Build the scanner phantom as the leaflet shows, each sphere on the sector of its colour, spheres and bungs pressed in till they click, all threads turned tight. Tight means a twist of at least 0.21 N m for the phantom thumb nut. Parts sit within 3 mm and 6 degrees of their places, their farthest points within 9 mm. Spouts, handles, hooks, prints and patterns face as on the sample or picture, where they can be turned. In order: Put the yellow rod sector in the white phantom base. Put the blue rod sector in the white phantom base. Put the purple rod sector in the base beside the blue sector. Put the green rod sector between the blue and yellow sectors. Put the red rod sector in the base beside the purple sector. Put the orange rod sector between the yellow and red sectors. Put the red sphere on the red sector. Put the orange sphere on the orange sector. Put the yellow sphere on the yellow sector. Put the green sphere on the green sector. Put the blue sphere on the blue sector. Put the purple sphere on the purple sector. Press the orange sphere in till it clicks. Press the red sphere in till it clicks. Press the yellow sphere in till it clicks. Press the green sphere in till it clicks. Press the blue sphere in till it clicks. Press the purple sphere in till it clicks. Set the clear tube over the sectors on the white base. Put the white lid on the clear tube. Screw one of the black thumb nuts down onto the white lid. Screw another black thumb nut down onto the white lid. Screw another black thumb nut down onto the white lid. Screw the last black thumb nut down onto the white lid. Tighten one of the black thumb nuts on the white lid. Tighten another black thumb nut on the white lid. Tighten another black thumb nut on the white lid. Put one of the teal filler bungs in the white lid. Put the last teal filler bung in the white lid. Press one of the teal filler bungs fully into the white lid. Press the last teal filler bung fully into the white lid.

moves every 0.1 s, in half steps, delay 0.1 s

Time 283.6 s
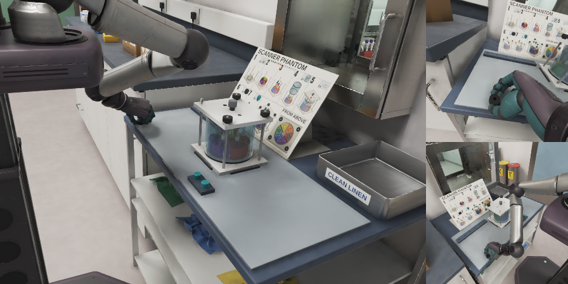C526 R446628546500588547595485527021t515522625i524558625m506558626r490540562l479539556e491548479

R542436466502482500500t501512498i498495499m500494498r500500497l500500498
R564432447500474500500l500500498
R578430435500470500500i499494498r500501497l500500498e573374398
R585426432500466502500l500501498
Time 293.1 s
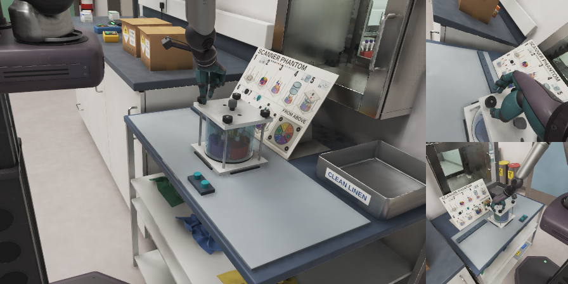C526 R499589508500600506526494597042t510516624i524573625m506573626r490540566l479539559e495466428

R476498522500482500500t505501501
R483498526500482500500t505504501
R496498528500482500500t503506500
R504500526500482500500t502509500
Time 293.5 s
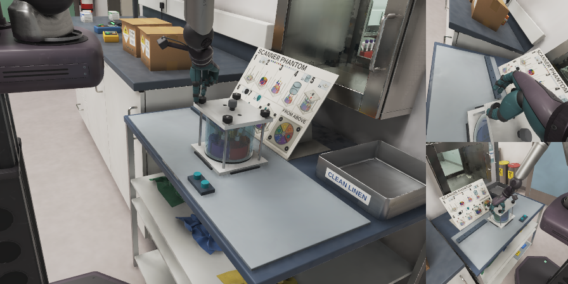C526 R496589512500600505514495599046t517512625i524573625m506573626r490540566l479539559e496468429

R515500521500482500500t500511499
R522498516502482500500t498511499
R528498504502484500500t495510498
R529498492502482500500t492505499
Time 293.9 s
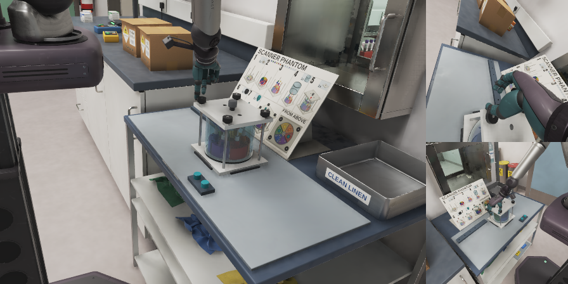C526 R498589516499600505503495600032t522526624i524573625m506573626r490540566l479539559e498474426

R522500481500482500500t491500500
R516500472500482500500t492495500
R505502466500482500500t494492501
R494500464500482500500t497489501
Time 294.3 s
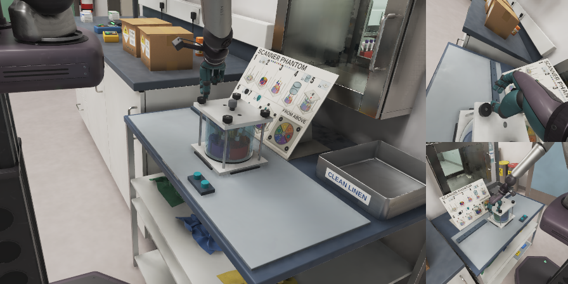C526 R502589512498600505492495600027t512531622i524573625m506573626r490540566l479539559e499480418

R481500469500482500500t500488502
R474500475500484500500t502489502
R477500487500488500500t505492502
Rt507496501
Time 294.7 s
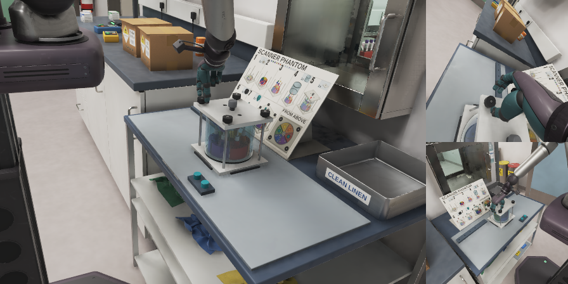C526 R499589508498600505482495598041t509517624i524573625m506573626r490540566l479539559e499483412

Rt507500500
Rt504502500
Rt503503500
R496500499t502504500
R486500501t502505500
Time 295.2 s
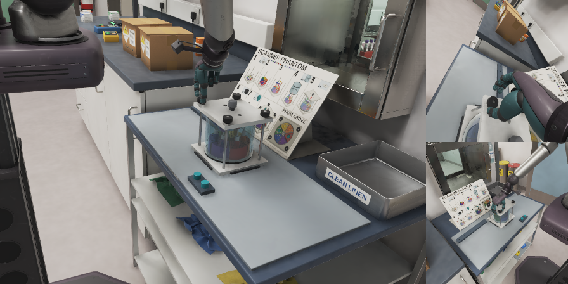C526 R499589508498600505481495598042t515516625i524573625m506573626r490540566l479539559e499483412

R477500505t502506499
R472498512t502507499
R476498522t502508499
R488498529t501509499
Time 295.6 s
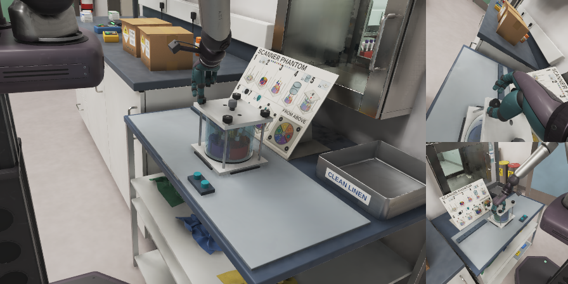C526 R495590509498600505482495598042t517516625i524573625m506573626r490540566l479539559e499481415

R499498533t500509499
R512498528t498509499
R521498522t496507499
R529498510t494504499
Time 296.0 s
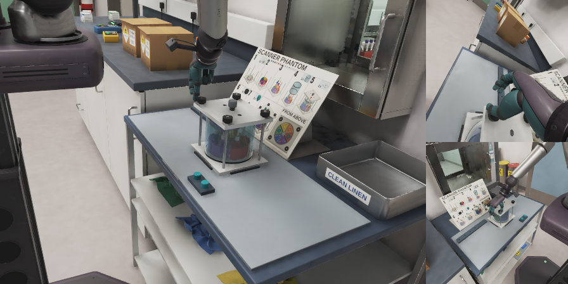C526 R495589514498600505482495598033t521525624i524573625m506573626r490540566l479539559e500481419

R533500499t493500500
R528500486t493496501
R523500476t494493501
R511500469t496491501
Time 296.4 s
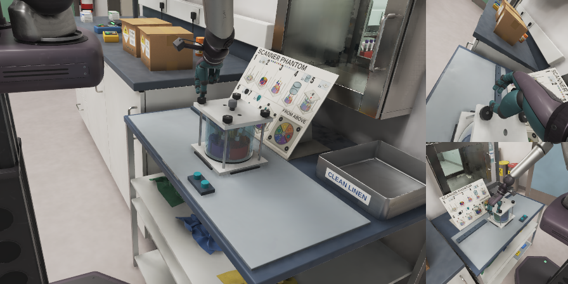C526 R500589514498600505482495598027t514531623i524573625m506573626r490540566l479539559e501483417

R500500465t498489502
R485500469t501488502
R476500475t503489502
R468500487t506492501
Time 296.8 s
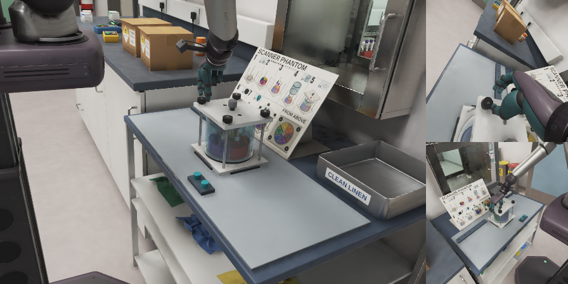C526 R500589509498600505482495598037t508521624i524573625m506573626r490540566l479539559e499483412

R467500497t508496501
R470500511t508500500
R474500520t507504500
R488498527t504506500
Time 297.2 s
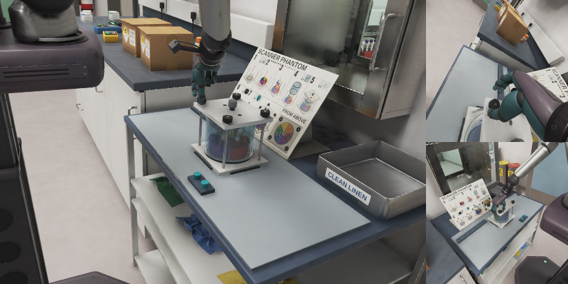C526 R495589509498600505482495598045t516513625i524573625m506573626r490540566l479539559e499481415

R498498529t501508500
R512498526t499510499
R521498522t497510499
R529498512t494510499
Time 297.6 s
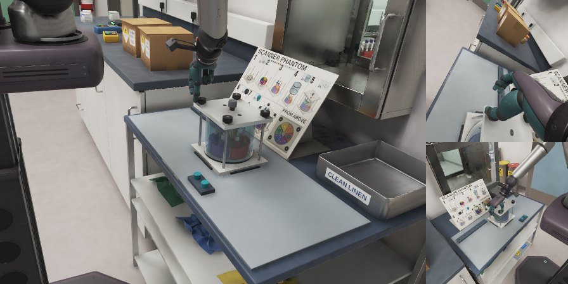C526 R495589514498600505482495598042t523516625i524573625m506573626r490540566l479539559e500481419

R535498502t491509499
R535500490t489506499
R533500480t484503499
R520502469t484496500
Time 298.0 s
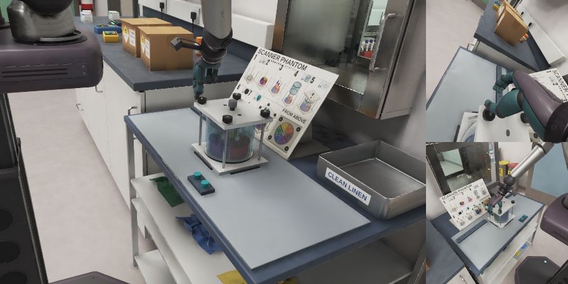C526 R499589515498600505482495598025t523533622i524573625m506573626r490540566l479539559e500483417

R506502464t486489502
R488500466t492485502
R479500470t498486502
R483506469t504485503
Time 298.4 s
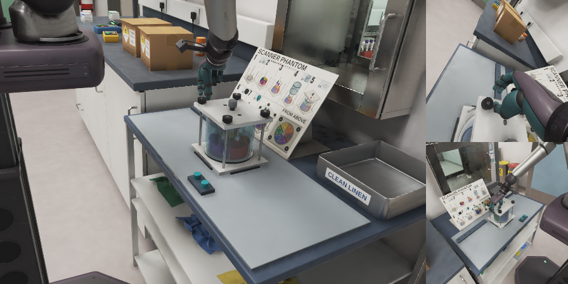C526 R500589510498600505482495598029t504529622i524573625m506573626r490540566l479539559e499483412

R489510470t508490502
R498510480t508498501
Rt506504500
Rt504505500
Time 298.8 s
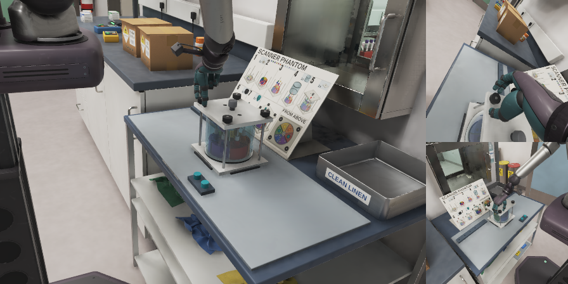C526 R499591505498600505482495598042t512516625i524573625m506573626r490540566l479539559e498484409

Rt503507500i500495500m500494500
Rt502507500
Ri500495500m500494500
R498500500t501506500i500495500m500494500
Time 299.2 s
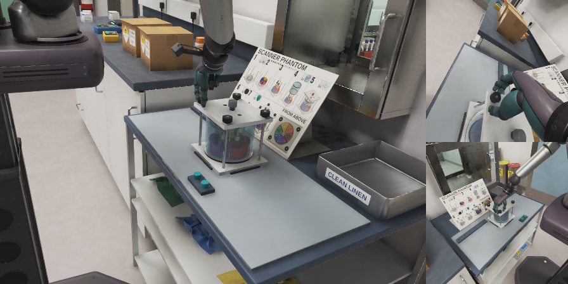C526 R499591505498600505482495598031t514522625i524568625m506568626r490540566l479539559e498484409

Rt501501499i500495500m500499499
Ri500495500
Rt501504500i500499500m500497499
Rt501514497i499495498m500492498r500500498l500501499
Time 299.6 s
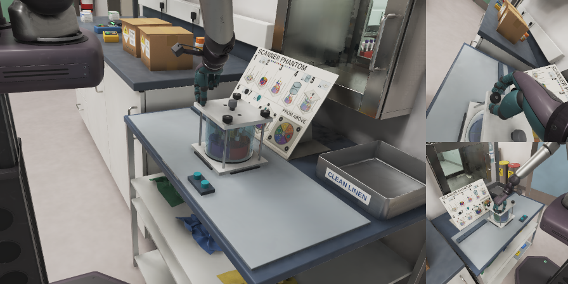C526 R499591505498600505482495598026t515524624i524564626m506566625r490540566l479539559e498484409

Rt502524493i498490496m500488496r500500497l500500498
Rt503528490i498487495m500485494r500500497l501500497
Rr500500497l501501497
Rt501523492i498489496m499486494r500500497
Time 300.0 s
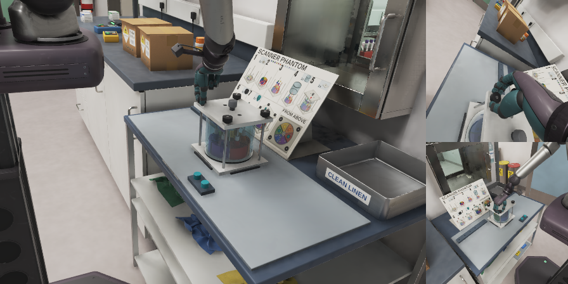C526 R499591505498600505482495598019t516530624i524563625m507564625r490540563l479539557e498484409

Rt501525491i498488496r500500497l500500498
Rt501526490i498487496m499485494r500500497l500500498
Rt500519494i499491498m500488496l500500498
Rt499517495m500489496r500501497l500501498
